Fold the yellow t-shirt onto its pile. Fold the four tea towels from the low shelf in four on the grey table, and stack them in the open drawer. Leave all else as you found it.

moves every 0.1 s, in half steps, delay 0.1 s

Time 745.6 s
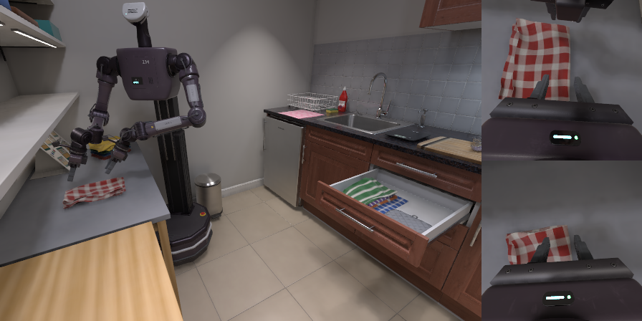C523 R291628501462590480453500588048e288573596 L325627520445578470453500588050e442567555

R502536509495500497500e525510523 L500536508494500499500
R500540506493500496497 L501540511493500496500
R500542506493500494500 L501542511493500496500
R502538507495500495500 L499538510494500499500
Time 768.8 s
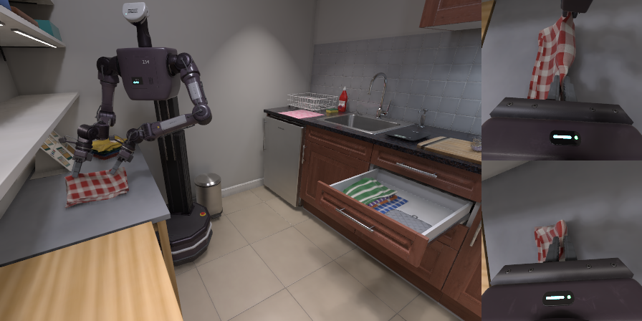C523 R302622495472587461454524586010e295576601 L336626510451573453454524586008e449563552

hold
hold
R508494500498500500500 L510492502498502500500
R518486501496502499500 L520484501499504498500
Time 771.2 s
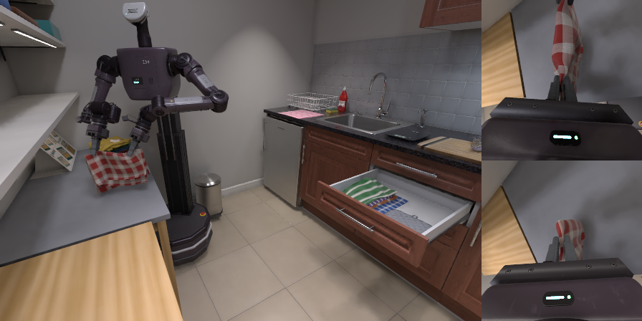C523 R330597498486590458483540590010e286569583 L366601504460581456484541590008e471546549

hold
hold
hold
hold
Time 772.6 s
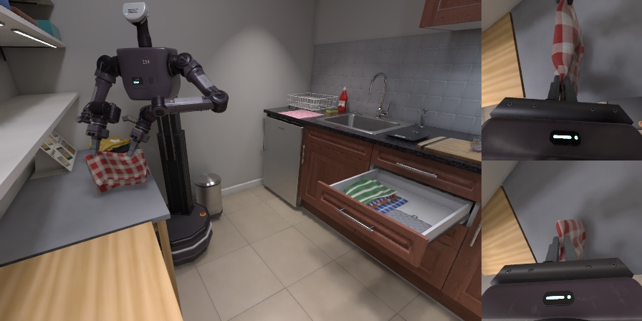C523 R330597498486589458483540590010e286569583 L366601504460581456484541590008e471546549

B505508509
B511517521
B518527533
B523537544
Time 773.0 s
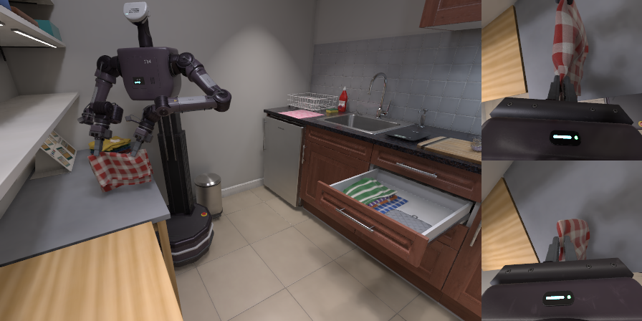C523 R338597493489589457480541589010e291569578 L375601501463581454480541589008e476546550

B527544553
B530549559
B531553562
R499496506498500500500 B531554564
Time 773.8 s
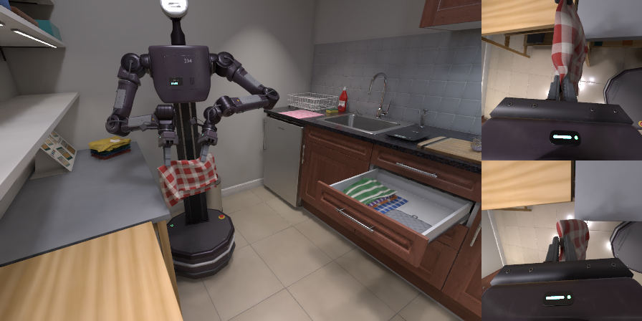C523 R430597462504589455449541576010e351569526 L460601483481581444449540576008e535546564

B518530537
B513520525
R491498504 B507510513
B503503506
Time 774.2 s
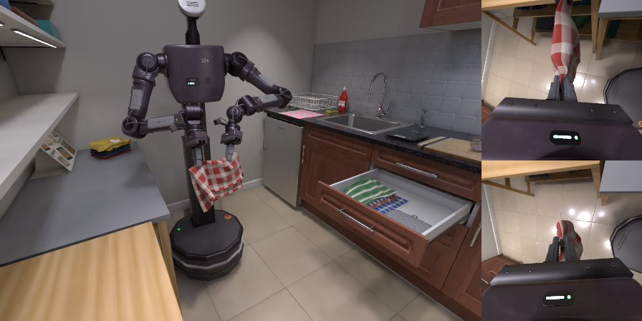C523 R456597460509589456441541570010e374569514 L485601484486581442442540570008e553546574

B505500508
B510499516
B516500526
B521502534
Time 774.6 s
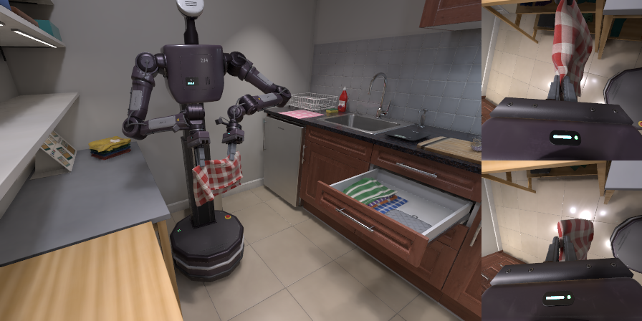C523 R460597458511589456439541568010e378569510 L488601483489581442439541568008e555546575

B526502542
B530502550
B534503557
B537503562
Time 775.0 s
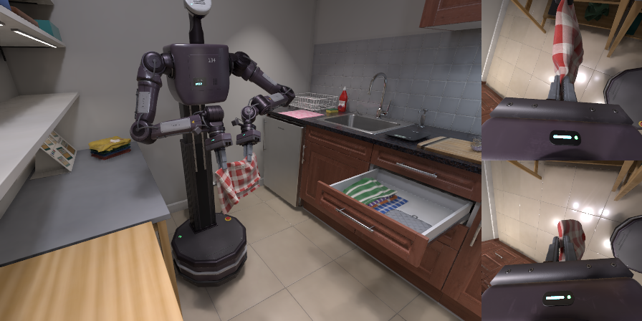C523 R484597452517589458430541559010e394569493 L509601480497581441430541559007e560546581

B540503567
B543504571
B545504575
B546504578
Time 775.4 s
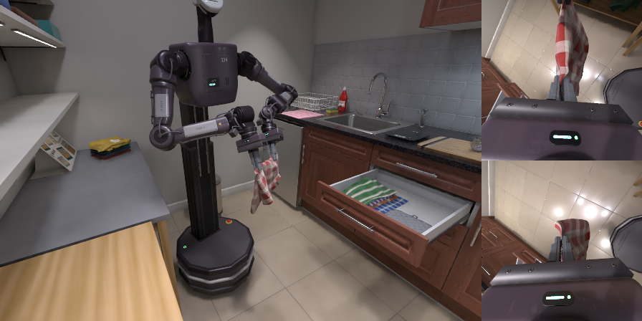C523 R520597449525589463419541543003e422569471 L537601482510581442419541543007e567546591

B547505579
B548505579
B547505579
B546504577
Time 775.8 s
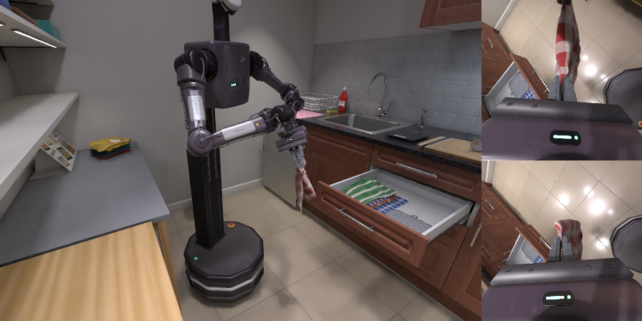C523 R561597456534589470411541522003e460569453 L570601492524581446411541522007e572546605

B545504575
B543504571
B540504567
B536503562
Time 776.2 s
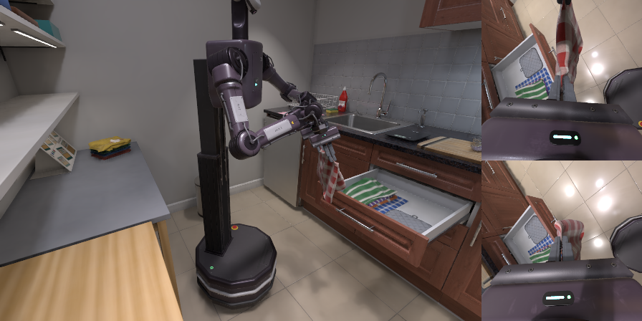C523 R597597471540589479409541501003e500569445 L597601508535581453409541501006e573546618

B533502556
B529502548
B525501541
B520501534
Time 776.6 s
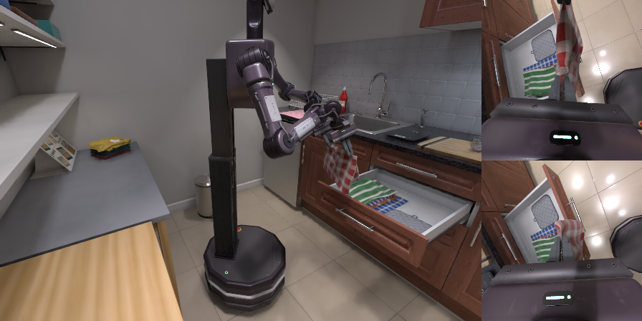C523 R620597487543589485410541486003e531569445 L614601524543581459410541486006e572546629

B515501525
B510501516
B504500508
B501498504
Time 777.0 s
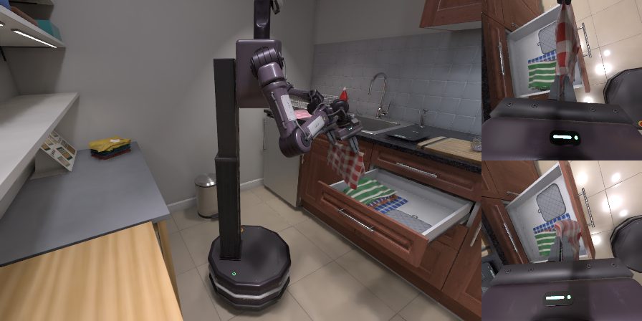C523 R629597495543589488411541479003e545569447 L621601531545581462411540480006e571546634

B501493507
B503488515
R501500496 B505482522
B507477529
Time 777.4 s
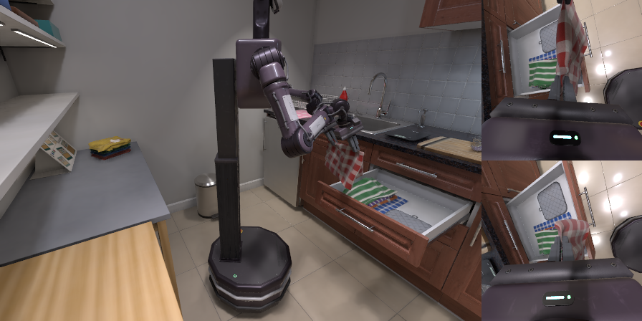C523 R630597495544589490412541476003e548569445 L621601531547581464412541477006e569546632

B508471535
B509467541
B510462548
B512458554
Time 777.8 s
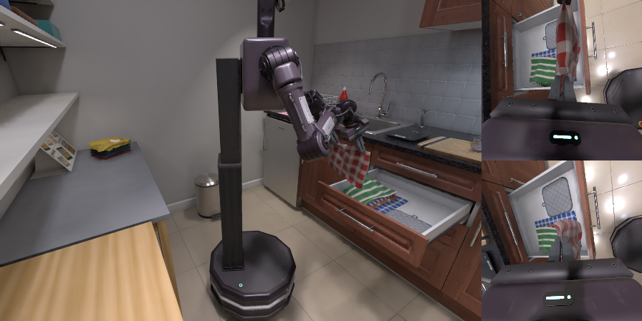C523 R637597496545589495415541466003e559569438 L623601530551581469415541467006e561546626

B514454558
B515450562
B516447567
B517444571
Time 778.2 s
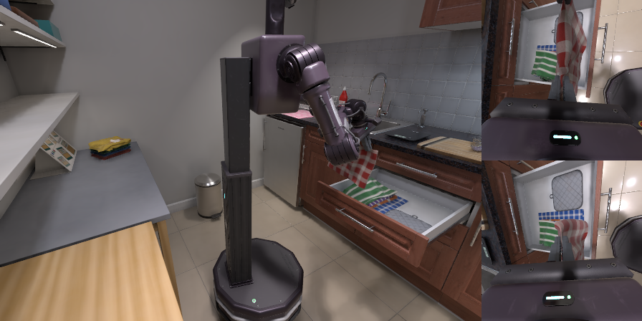C523 R647597499545589503423541451003e580569428 L627601530555581479423541451006e548546613

B518442574
B519440577
L499498498500500500490 B520438579
B520436581
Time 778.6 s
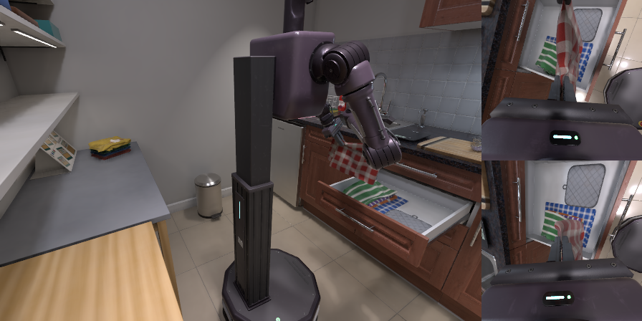C523 R658597505543589514437541434003e609569421 L631601531559581493436541435005e535546593

B521436582
L500500498 B521436581
B520436581
B520437580
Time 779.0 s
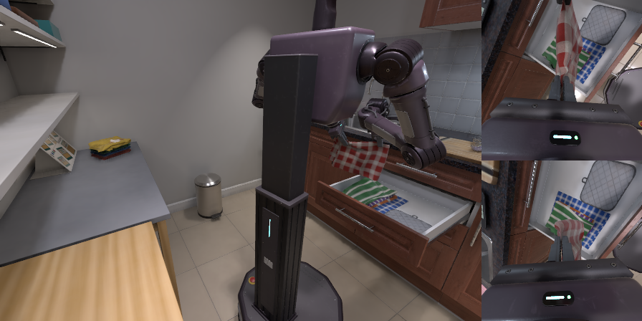C523 R668597514538589524455541420003e642569421 L636601533559581508455541421005e527546569

B520438579
B519440577
B518442574
B517444571
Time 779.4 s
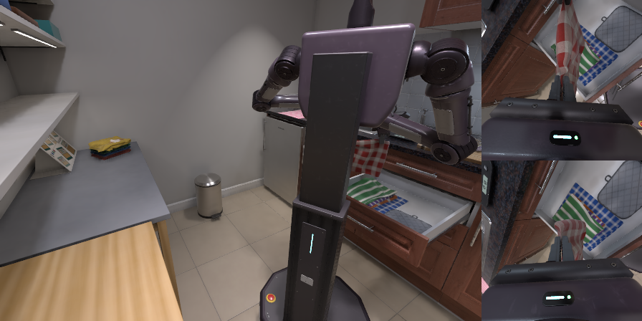C523 R675597526531589533476541412003e673569429 L639601536555581522475541412005e525546544

B516447567
B515451562
B514454557
B512458553
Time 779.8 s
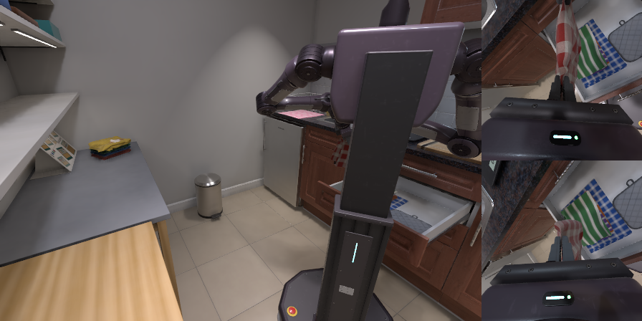C523 R679597536523589538494541409003e698569441 L642601539549581532494541409005e528546523

B510463548
B509468541
B507473534
B506478528
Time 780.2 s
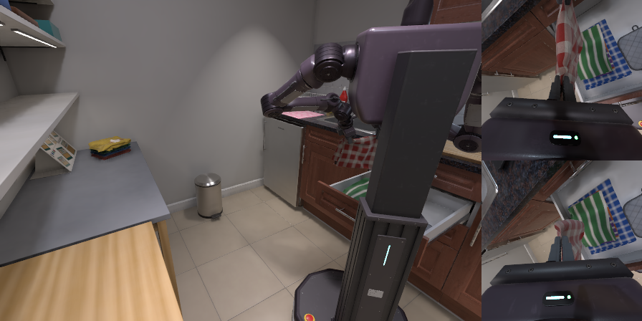C523 R680597544518589541507541409003e713569453 L643601541544581539507541409005e533546509

B504483521
B503488515
B502494508
hold
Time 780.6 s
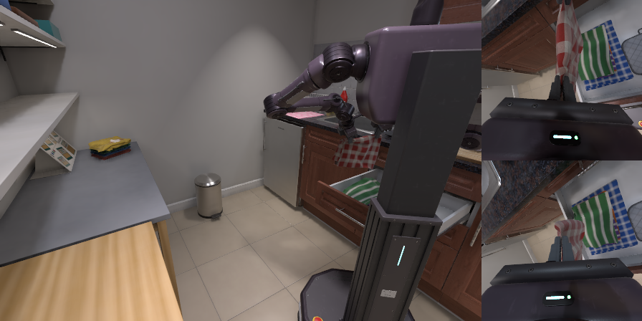C523 R680597547515589542513541410003e720569460 L644601542542581542512541409005e536546502

hold
hold
hold
hold
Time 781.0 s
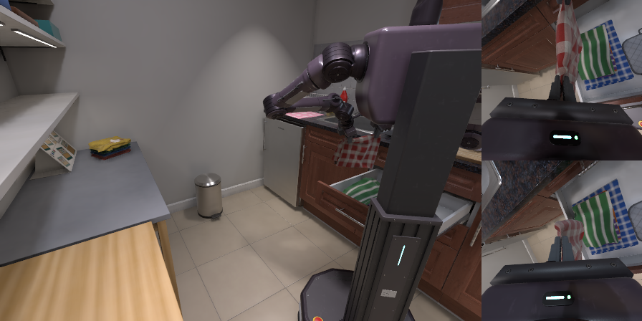C523 R680597547515589542513541410003e720569460 L643601542542581542512541409005e536546502

hold
hold
hold
hold
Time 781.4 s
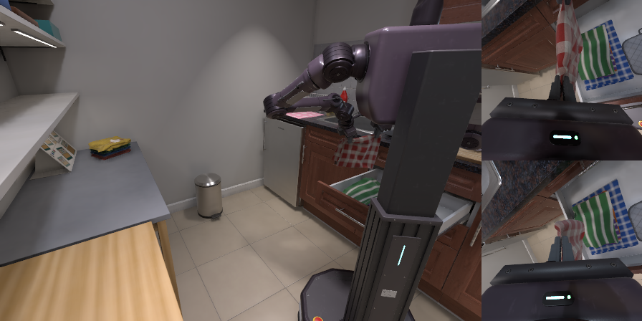C523 R680597548515589542513541410003e720569460 L643601542542581542512541409005e536546502

hold
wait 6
Re492506490
hold
R500498500e486510488 L502500500500498500500
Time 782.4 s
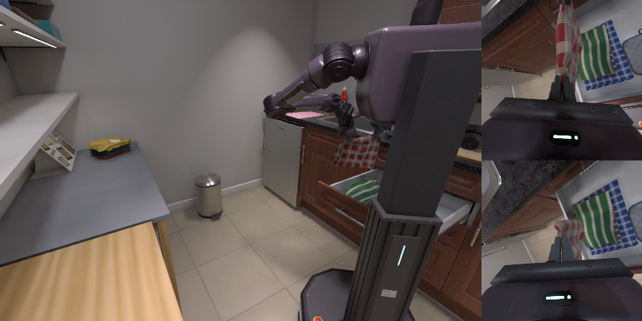C523 R680597547515589542513541409003e720570459 L643601542542581542512541409005e536546502

R502500509500498500500e479512493 L503502505
R502502515498496501500 L506504510498496501500
R503502521498494501500 L507508512496492501500
R505504528496492499500 L508510518496490501500
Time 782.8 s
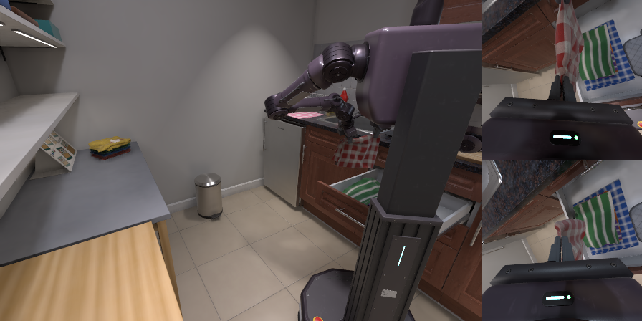C523 R680597550514590541514540409003e716572458 L644602544540581542514539409005e538547503

R506506533496492499500 L509512521495490503500
R505508536496490501500 L511516523495488503500
R507514539496488501500 L512520526495488503500
R506516543496488501500 L512522528493486502500
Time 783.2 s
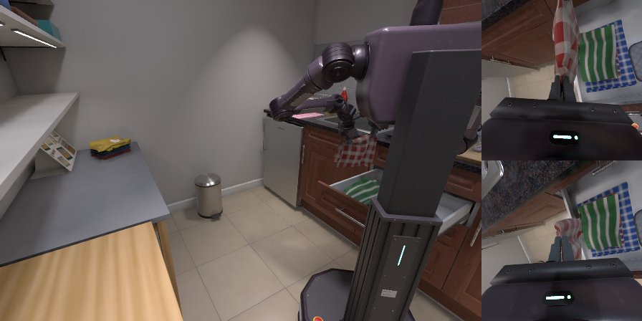C523 R682600559511591539521536409003e706574460 L646606549536584541521536409005e544550505

R505520545493486502500 L511526530491484502500
R505524545491484502500 L509530529491482504500
R504528542494486500500 L508532527491482504500
R501530537494486500500 L505534522493482504500
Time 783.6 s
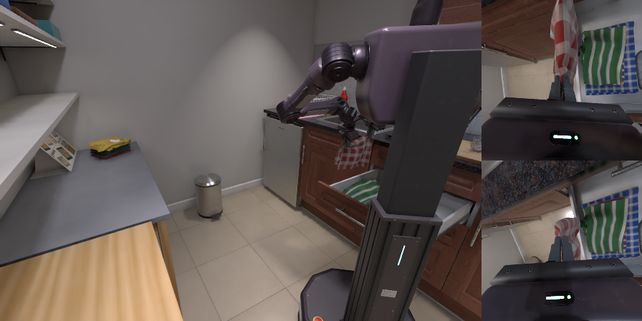C523 R683605569506594534531531410003e693574465 L648613557529587539531530410005e552553508

R500530533494484500500 L501534519493482504500
R497530528493484502500 L497536514491482504500
R494534525493486502500 L495538511491484502500
R492536523494488500500 L493540511492490500500
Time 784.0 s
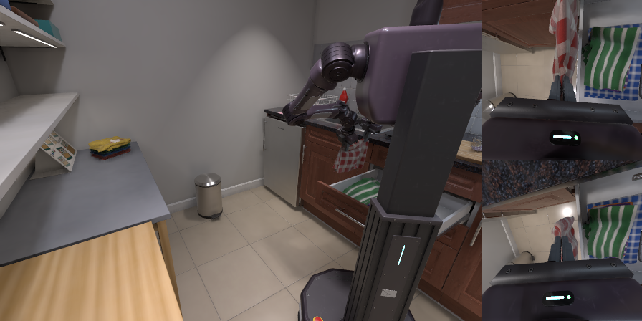C523 R682613577501596529541526412003e686571471 L648621561521591536543525413005e559555509

R491540518492494498500 L494542509494496499500
R493544513495498497500e499482529 L495542505494500499500
R497548505495500497500e503486521 L499540498
R506546491 L505534487499500498500
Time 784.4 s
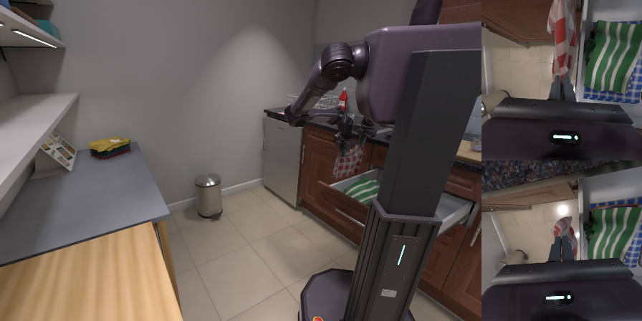C523 R680623581501597523545520413003e683567477 L647631563521592532545520413005e562557508

R513538472 L513530472
R521532458 L518526463
R523526456e514522462 L519520459
R521522456 L518516461
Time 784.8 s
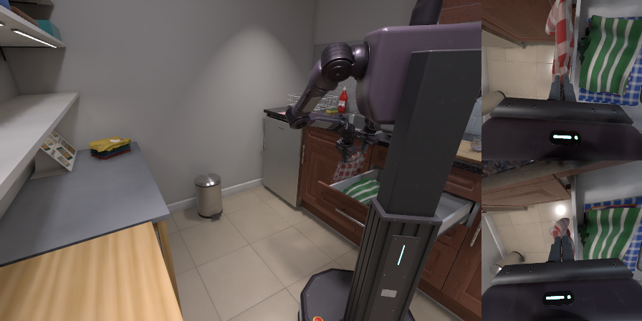C523 R683632575502597523545520413003e684569474 L650638557522592532545519413005e563559506

R522520454502500500500 L520514462502500500500e513506497
R522520452 L520514460e513504497
R524522453502500500500 L518516461
R524522454 L518518461501500502500
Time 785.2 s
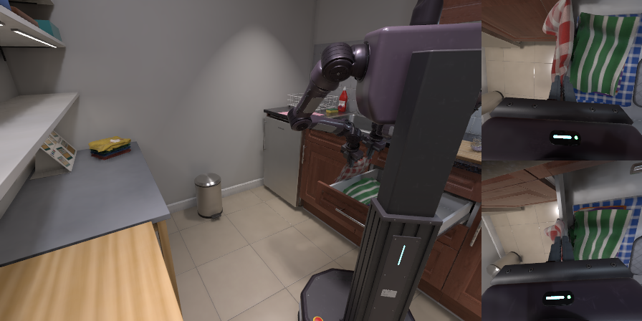C523 R688637565501597524545521413003e686574463 L655641549522592533545521413005e564560505

R521524456502500500500 L518518463
R521526458 L518520463502500500500
R519526457502500500500 L518522463502500500500
R519526457503500503500 L515522465504498501500
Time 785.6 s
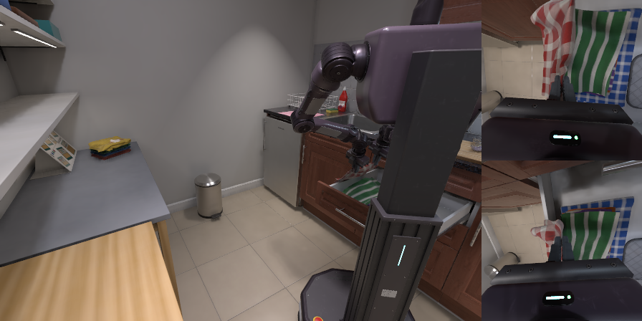C523 R693643556501597525545522413003e685577454 L659646541521592534545522413005e567562503

R519528459 L515524467
R518526461502500500500 L515522467502500500500
R517524465 L514520470
R514522470 L513518474
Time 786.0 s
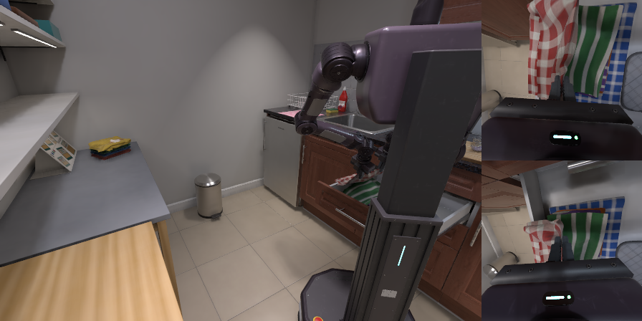C523 R698649547500596527544524414003e683578445 L662651534520591536545524414005e571564501

R513520474 L510516478
R510518478 L507512481
R507516479 L506510483
R506510485 L506510485
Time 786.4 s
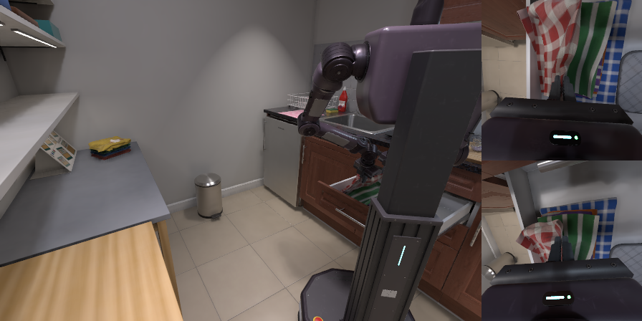C523 R700654542500596527544524414003e682578441 L665655530520591536545524414005e573565500

R505508489 L502506490
R502504492 L501502494
R499500496
hold
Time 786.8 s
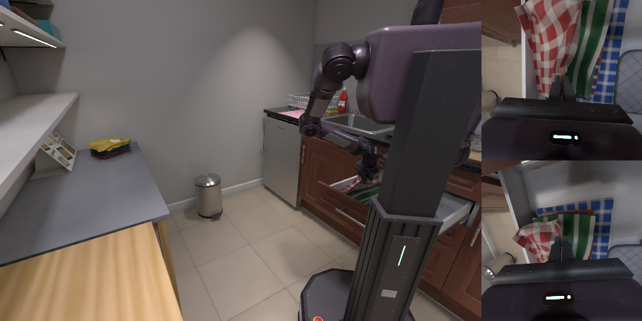C523 R701655540500596527544524414003e682578440 L666656528520591536545524414005e575566499

hold
hold
hold
hold
L496498499
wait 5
R501502494 L501502494
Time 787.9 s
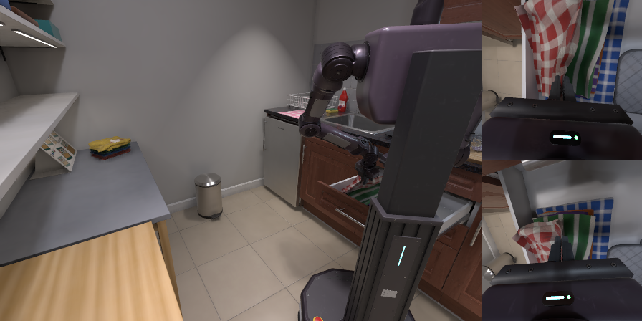C523 R701655540500596527544524414003e682578440 L665656528520591536545524414005e575566499

R505506489498500500500 L502504490498500500500
R506508485 L505508487
R506510483499500498500 L508510485499500498500
R507512481497500497500 L506512483497498497500
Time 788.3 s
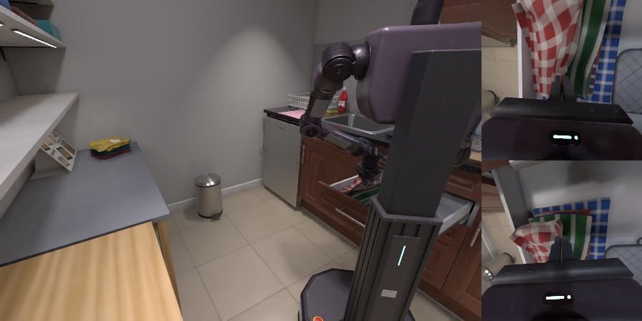C523 R702657538500597526544523413003e682578439 L666658526520592535544523413005e575566499

R509512482 L506512483
R508514484496498499500 L506512483496500499500
R506514483 L506514485496500499500
R508514484497500497500 L506514485495500497500
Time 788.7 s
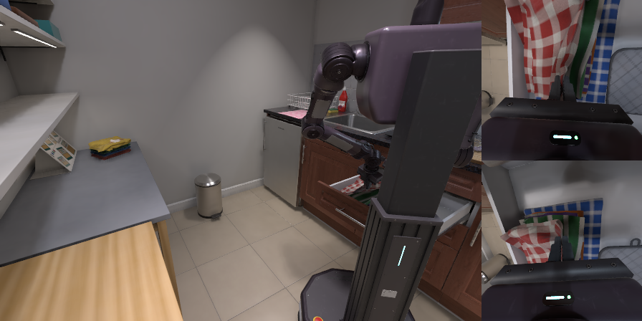C523 R704660534501597523545520413003e683578438 L668661523521592532545520413005e577567497

R506516483495502497500 L506514483495500497500
R506516483493500496500 L506514483495500497500
R506516483493500496500 L507514481493500496500
R508518484493500496500 L506516483493500496500e509502498
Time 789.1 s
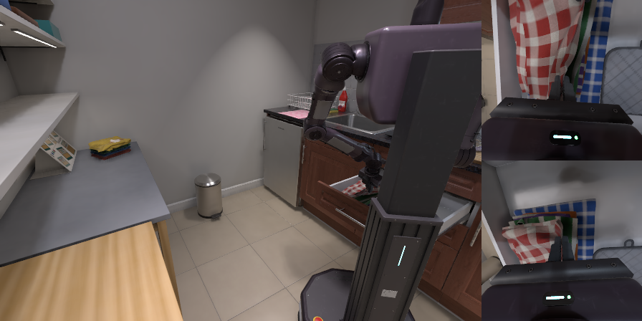C523 R706664531503598519546515412003e685578438 L670664519523593529545516412005e579569495

R506516485493500496500 L506516485493500496500
R503516488493500496500 L502514490493500496500
R502516492493500496500 L500514494491500496500
R501514496493500496500 L499512496493500496500
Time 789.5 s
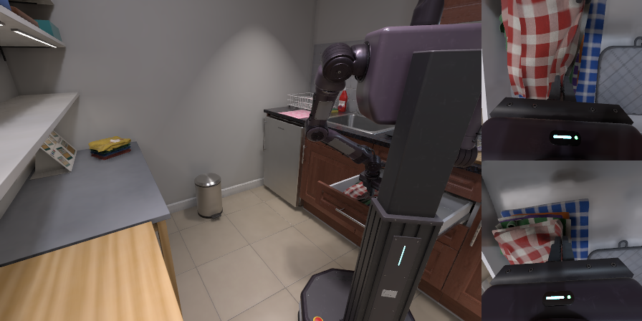C523 R707668528506599513546509412003e687579439 L671668517526594523546509411005e581569495

R500512498495500497500 L500510498495498497500
R500508498497500497500 L500506500495498497500
R499504498497500497500 L500502498
L497502497
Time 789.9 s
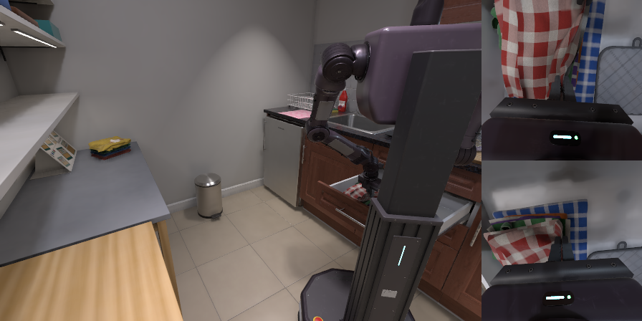C523 R708671528509599510546504411003e689579441 L671670517529594519546504412005e582570494

L499500498
hold
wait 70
L499500498498500500500
R499500498498500500500 L501504494495500497500
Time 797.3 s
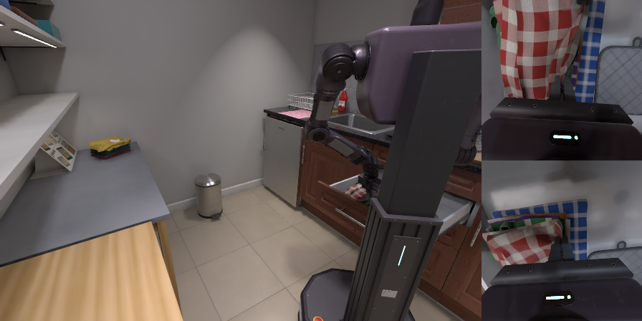C523 R708671528509599509546504411003e689579442 L671671517528594519546504411005e582570494

R500504498 L505506489493500496500
R500504498498500500500 L505508487493500496500
R500502498497500497500 L503508486491500496500
R499502498 L501508488491500496500
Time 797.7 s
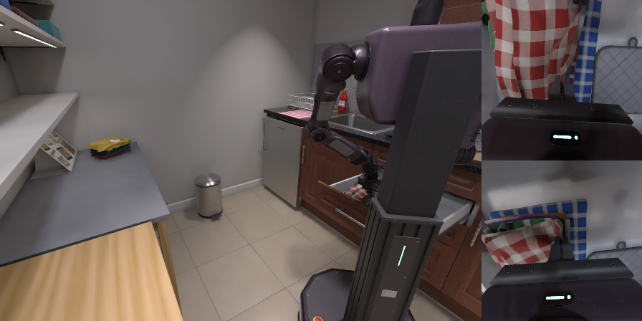C523 R708672528509599508546502411003e689579443 L672672515531594515546499411005e583570493

R499502498498500500500 L502506490493500496500
R500502498498500500500 L501504494
R500500498
hold
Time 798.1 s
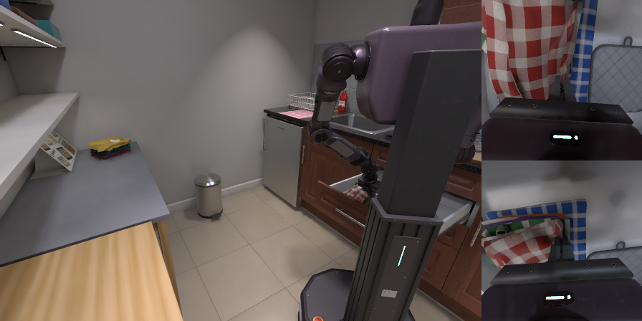C523 R708673528510599506546500411003e690579444 L673674513533594510546493412005e584571492

R499498498
hold
R499498496500500500510 L500498498500500500510
R502498492 L501498494500500500508
R504500491500500500521 L502498490500500500519
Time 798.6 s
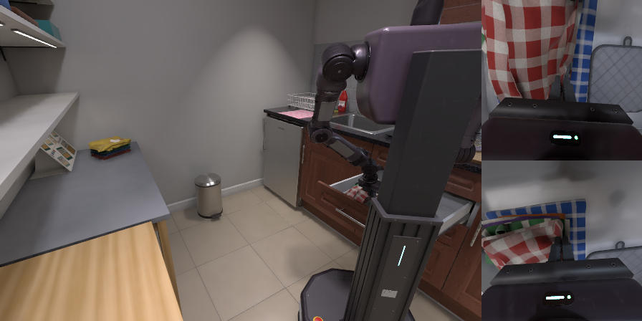C523 R708673527510599506546500411003e690579444 L673674513533594510546494411005e584571492

R505500489 L503498488502500500500
R503498488500500500522 L505498489504500501522
R503498488 L505498487504500501500
R502498490 L502498490504500501500
